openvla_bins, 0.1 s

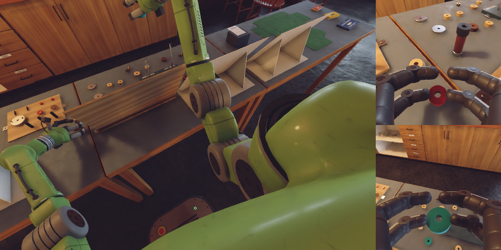R -184 -419 563, -65 -22 73, 66 -64 40, 8, tips 18 -16 128, 18 8 127, -18 24 130, -18 -23 130. L -522 -7 732, 10 -46 88, 99 8 -7, 10, tips 18 18 128, 18 -8 127, -18 -19 131, -18 19 130. Base. Camera 1461, 0 -53 -85

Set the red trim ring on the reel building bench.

128 128 128 128 128 128 15 128 128 128 128 128 128 128 128 128 128 128 128 125 127 134 128 126 125 20 128 128 128 128 128 128 128 128 128 128 128 128 128 128 128
